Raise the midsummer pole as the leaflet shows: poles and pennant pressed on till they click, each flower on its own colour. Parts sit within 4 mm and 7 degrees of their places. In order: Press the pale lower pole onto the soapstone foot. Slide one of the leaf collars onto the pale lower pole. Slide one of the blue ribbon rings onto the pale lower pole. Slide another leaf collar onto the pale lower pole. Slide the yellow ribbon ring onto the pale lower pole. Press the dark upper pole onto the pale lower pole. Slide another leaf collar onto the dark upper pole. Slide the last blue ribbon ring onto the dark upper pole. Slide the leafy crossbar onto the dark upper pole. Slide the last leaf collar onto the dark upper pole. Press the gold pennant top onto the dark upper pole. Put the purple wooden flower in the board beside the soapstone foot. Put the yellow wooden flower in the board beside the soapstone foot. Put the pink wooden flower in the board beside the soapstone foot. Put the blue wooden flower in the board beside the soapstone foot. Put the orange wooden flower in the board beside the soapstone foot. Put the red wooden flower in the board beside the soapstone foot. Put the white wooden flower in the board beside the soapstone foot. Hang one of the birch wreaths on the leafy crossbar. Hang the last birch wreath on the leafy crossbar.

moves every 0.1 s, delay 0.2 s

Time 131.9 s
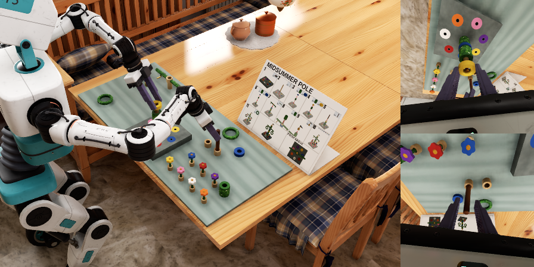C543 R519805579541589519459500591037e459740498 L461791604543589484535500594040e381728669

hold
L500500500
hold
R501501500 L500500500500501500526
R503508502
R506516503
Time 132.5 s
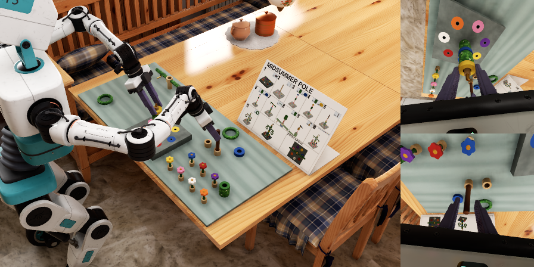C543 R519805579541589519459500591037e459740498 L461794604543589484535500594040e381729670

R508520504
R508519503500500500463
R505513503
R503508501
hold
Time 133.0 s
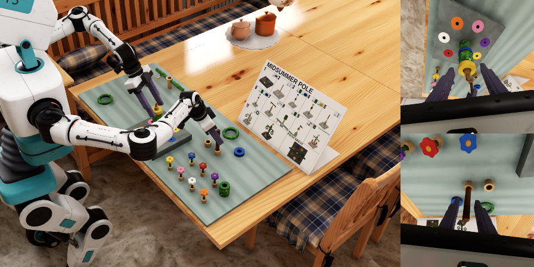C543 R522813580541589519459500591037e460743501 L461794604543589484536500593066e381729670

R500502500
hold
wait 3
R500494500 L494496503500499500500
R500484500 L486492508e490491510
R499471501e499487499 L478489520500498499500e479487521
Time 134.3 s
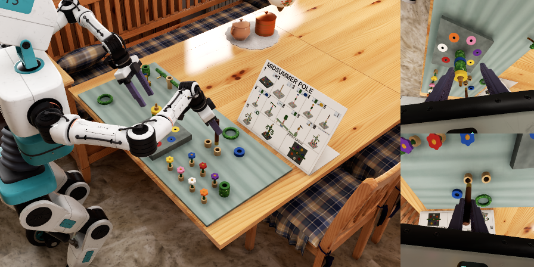C543 R521800582541589520458500591015e460738501 L449789617546588486530500595066e368725682

R459470518500494500500 L483506553500492499500
R457472518499494501500 L485507553500492498497e458508520
R456474519499493501500 L486508554500492498500e459508516
R455475519500493501500 L488509554500493499500e462510513
R455475519500494501500 L490511554500493499500e465511510
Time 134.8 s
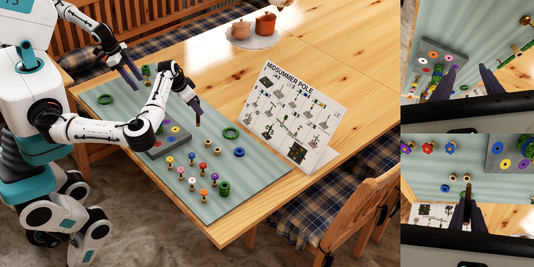C543 R501782590539589524448500586015e459731501 L439791645550586493516499599060e345729696

R455476519500494501500 L491512555500492498500
R455478519500494501500 L492513554500492498500
R456480518500495500500e498481518 L494514554500492498500
R461484516 L496515554500492498500
R469489512 L496517554500492498500
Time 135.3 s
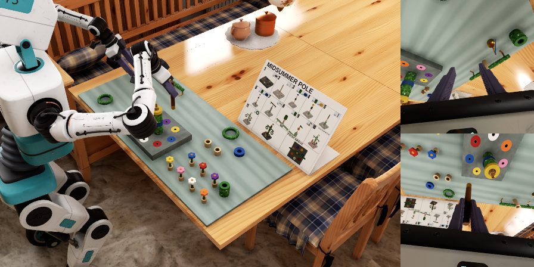C543 R476769600536589528439500579015e459723508 L433797675554584499502500600060e326736701

R481497507 L498519553500492498500e488508501
R491502504 L499521551501493498500e494506500
R497503502 L501523546501495499500e500505500
L503523540500496499500
L504519526
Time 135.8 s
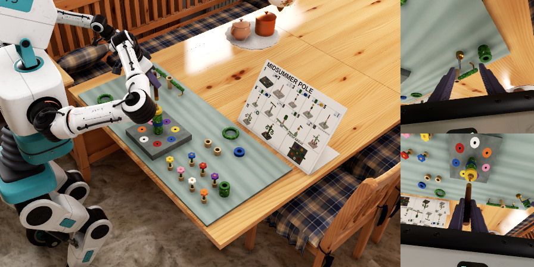C543 R462764605536589529437500578015e458717515 L431807704556582507488500599060e318741702

L503515513
L502507504
L501502501
hold
hold
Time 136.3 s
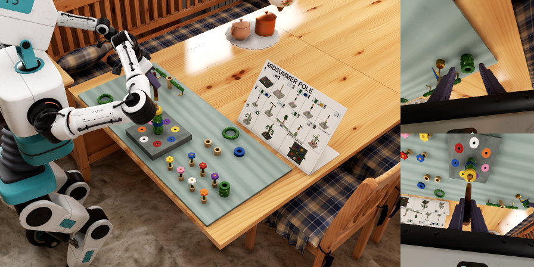C543 R462764606535589529437500578015e458717515 L432816717557582508484501599060e321744702

R499507499
R498512498
R499511498
R500508499
R500510500
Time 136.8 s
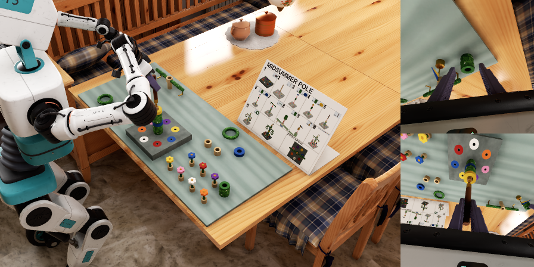C543 R461768605535589529437500578015e458719514 L432816717557582509484500599060e321744702

R499511500
R500509500
R500507500
R500507500
R500510500
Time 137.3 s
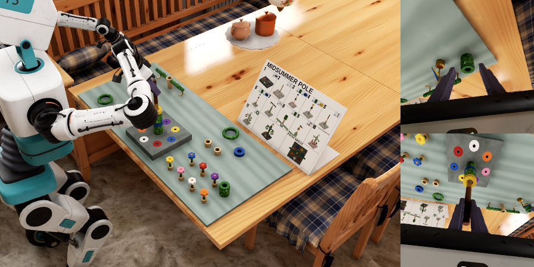C543 R461773605535589529437500578015e459721514 L432816717557582509484500599060e321744702

R500513500
R500515500
hold
hold
hold
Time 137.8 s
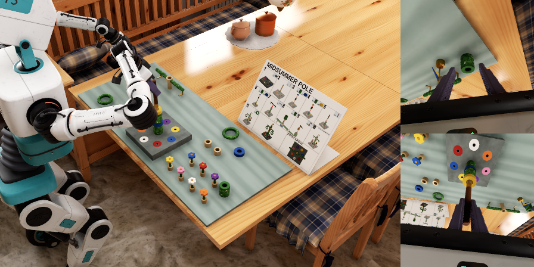C543 R461773605537588530437500578015e459722514 L432816717557582509484500599060e321744702

R500506499
R500498499
R500497500
R499496500
hold
hold
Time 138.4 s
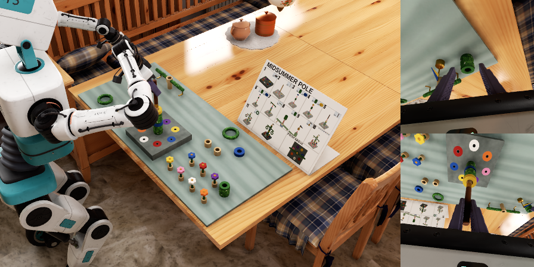C543 R461773605536589529437500578015e459722514 L432816717557582509484500599060e321744702

R499496499500500501523 L506509501
L512518502
L514521501
R499496500 L513519502501500500471
L509514502
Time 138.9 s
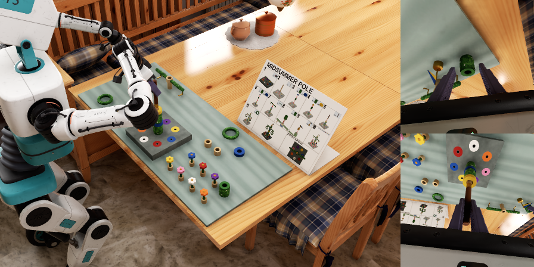C543 R461772605535589529437500578027e459721514 L436822717556582508484501599060e326747702

L506509501
hold
hold
hold
hold
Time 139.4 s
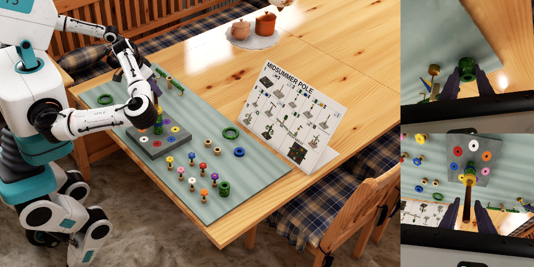C543 R461772605535589529437499578038e459721514 L439826718556582509484500599034e330749701

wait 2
R494503495 L500491500
R488506489 L501481497
R486509481e497499485 L503468489500502500500
R488513476e497503479 L505459480500503500500
R496517473500501500500 L507456471500505500500
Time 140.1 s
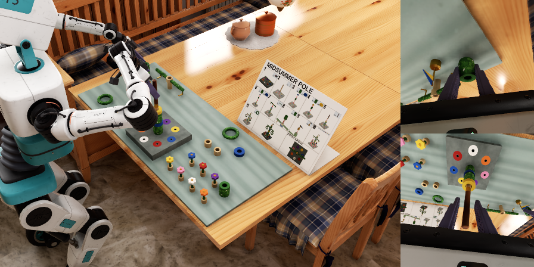C543 R457774600535589529437500578038e459722511 L440818716557582509485500599034e328746702

R508520473500503500509 L508458466500506500500
R521524475499503500500 L509461462499506500500e507481498
R532526477499504500518 L509463459499507500500
R540526481500504500500 L510464458500507501500
R544526485500504500520 L510465457500507501500
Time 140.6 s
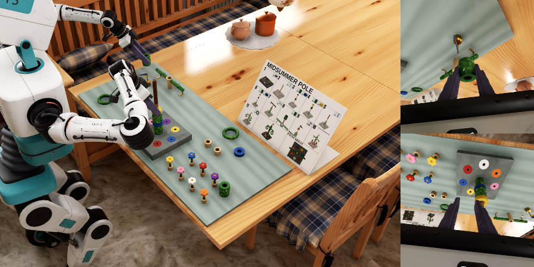C543 R464786587536589527441500580043e457730496 L444796697558582503496500600034e330736701

R546525489500504500500e497512490 L509467456500507500500
R548524492500505500500e499508495 L509468455499507500500
R549523494500505499500e501507501 L509469454499506500500
R549522496500504499500 L510471454500506500500
R549520498500504499500 L510471453500507500500
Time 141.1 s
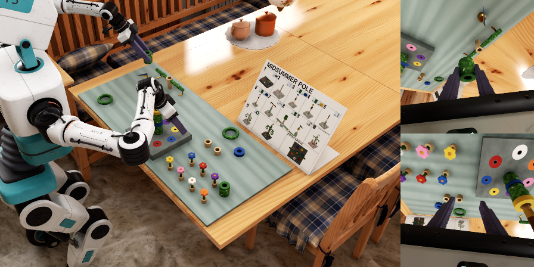C543 R487798581538589524447500585063e455736490 L449779675557582496507500600034e337729699

R550520499500504499503 L509471453500507500500e523482487
R550520501500504499500 L509473453500507500500e523481485
R550520502501504499500 L509473452500506500500e524482483
R550519502501505499500 L509474451499506500500e524483481
R549518501500505499500 L509475450499507499500e524483479
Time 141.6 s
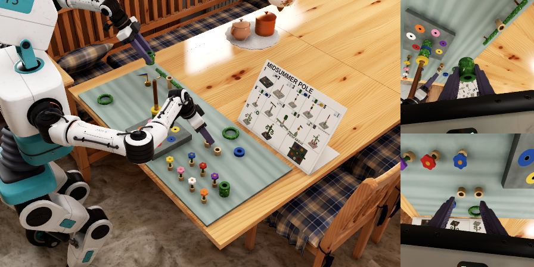C543 R516811580540589521454500589066e459741498 L455762647556582489520499598034e352718690

R546517501500503499500 L509477451500507499500
R541515500501502500500 L509478450500507500500
R530509498 L509479449500506500500
R519505498 L509482450500505499500e522486471
R508501500 L507488456500504499500e518488474
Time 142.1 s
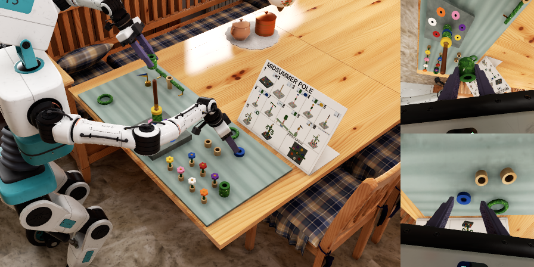C543 R538820580540590519459500591066e462746510 L459751622554582483531500595034e363711680

R502499501 L505494465e514493479
L504500479e508498488
L502505491499501500500e504501496
L501505498
R500500501
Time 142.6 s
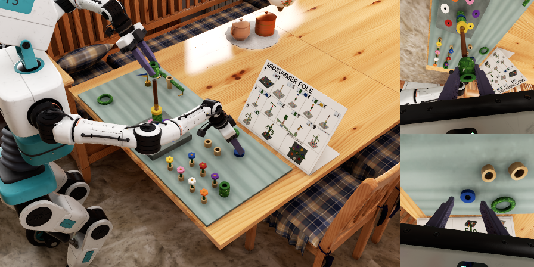C543 R541820579541589519459499591066e462748513 L462747603554582480535499594034e372706668

hold
hold
L499507500
L499516499
L500526500
L500534501
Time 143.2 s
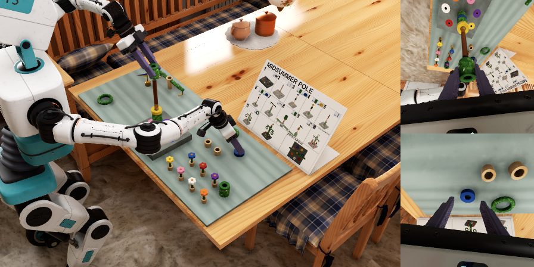C543 R541820579541589519459500591066e462747513 L462749603553582479536500593034e373707668

L500538500
L500538500e503512505
L499538500
L499538500
L500538500
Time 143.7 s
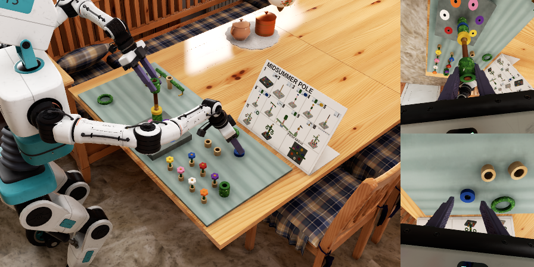C543 R541820579541589519459499591066e462747513 L463769603554582479536500593034e374715672

L500535500
L500527500
L499518500e502504499
L499508500e500498499
Le501500499
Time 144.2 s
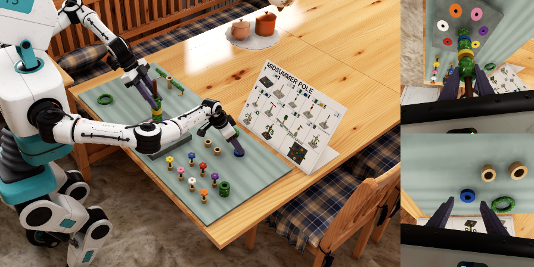C543 R541820579541589519459499591066e462747513 L462786603554582479536500593034e377722673

hold
L500500500
R501501500 L500500500500500500525
R503508501
R506515503
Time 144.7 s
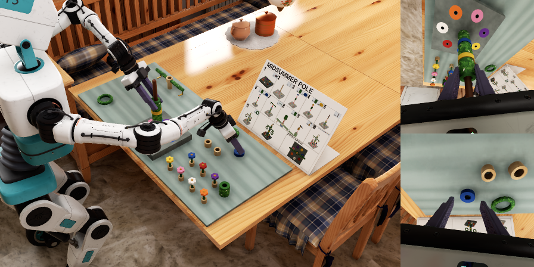C543 R541821579541589519459500591066e462748513 L462788603554582479536500593034e377722673

R507518503
R507517503500500499470
R505512502
R503507501
L500500500
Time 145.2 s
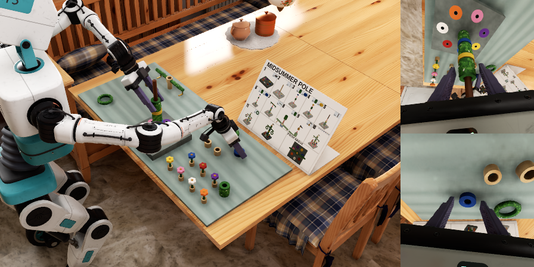C543 R544828581541589519459500591066e463752518 L462788603554582479536500593059e377722673

hold
hold
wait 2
R500493501 L494501503
R498484501 L485502506
R492469505e502482494 L475504515500501499500
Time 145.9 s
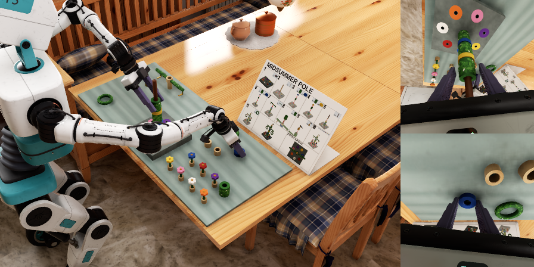C543 R545829581542589519459500591043e463752519 L462788603554582479536500593059e377722673

R485459508e501476490 L470507523500502499500
R479455511 L471510533499502499500
R475456512500498501500 L477511540499503500497
R472457513500495501500 L485511545499504500500e462512528
R469459514500493501500 L492512547499503499500e464512523
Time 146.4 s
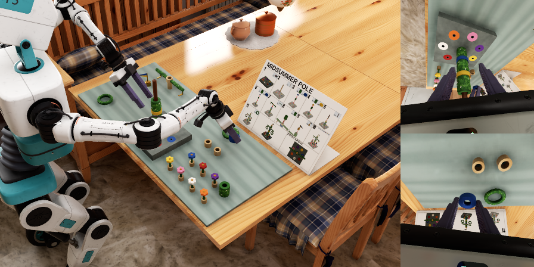C543 R537810585542589519458500591043e463743514 L449791615555581477539500592059e365724685

R467460514500492501500 L499511549499503499500
R466461514499492501500 L503510550500503499500
R465462514500492501500 L508509549500503499497
R464463514500491501500e496482496 L511509548500503499500
R463464513500491501500 L514509548500503499500
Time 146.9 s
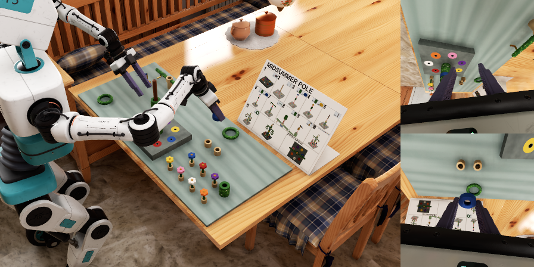C543 R518786593539589525446500584043e461733508 L447798645554579472545500589053e344733698

R461465513500491500500 L516508548499503498500
R460466513500491500500 L518509547499504498500e503515500
R460466512500491501500 L518510546500504498500e511512497
R459467511500491501500 L520510545501503498500
R458470510500491501500 L520511545500503498500
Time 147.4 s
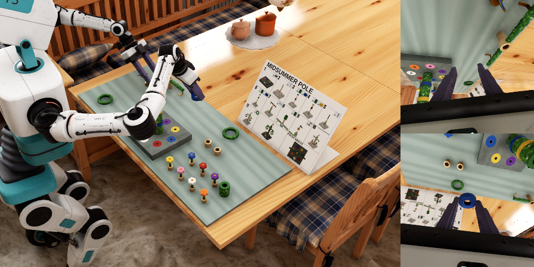C543 R499768599535589531434500575043e459725506 L454802668554578468550501586053e343741699

R456470510500492501500 L519512542
R455472509500492501500 L516513537501501499500
R455476507500492500500e495483505 L511511526
R456481506500493500500 L505508516501500499500
R464490504500495501500 L502505508
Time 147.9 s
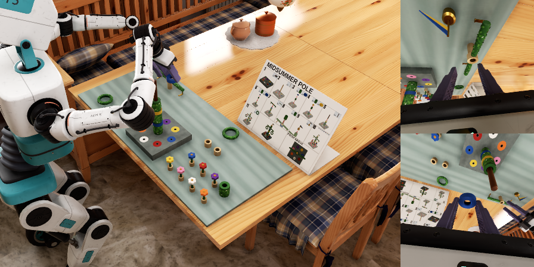C543 R476752603529589536423500564043e457718508 L463809690554577465554501584053e354749694

R474499503500497501500 L501502503
R485505501
R493507501
R498506501
hold
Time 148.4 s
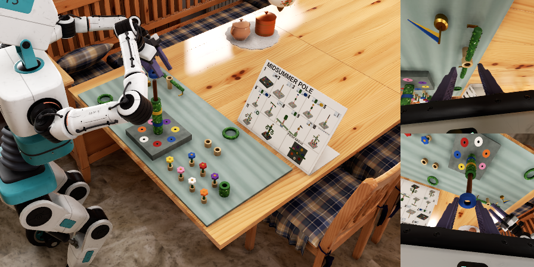C543 R460750605527589538419500558043e456714510 L464811693554576465554500584053e356751693

hold
hold
R501506500
R501514500
R501524499
R501530499
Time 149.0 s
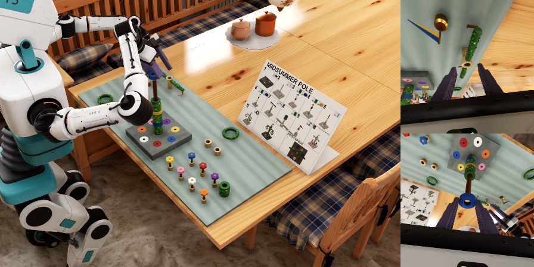C543 R460752605526589538419499558043e457716509 L464811693554576465554500584053e356751693

R500534500e503511495
R500535501
R500534500
R500532500
R500524500
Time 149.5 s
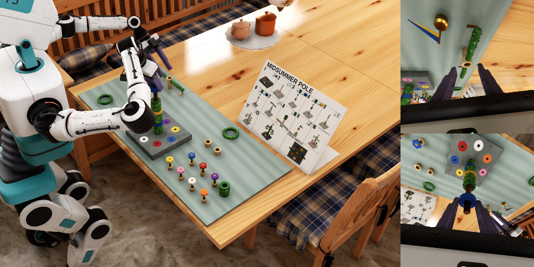C543 R461768605527589537419500558043e458721507 L464810693554576465554500584053e356751693

R499515500
R499507500
hold
hold
R500501499499500501523 L504507497
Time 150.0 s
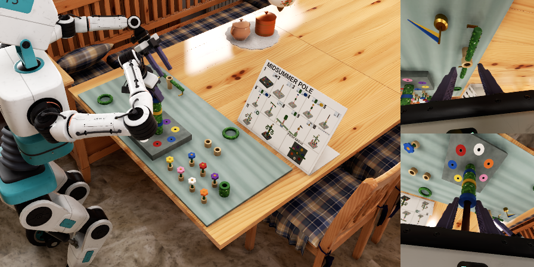C543 R461779605527589538419500559043e459726507 L464810693554576465554500584053e356751693

L508514495
R500501500500499500500 L510517494
L510515495500500500460
R500499500500500500500 L507510496500500500460
L504506498500500500460
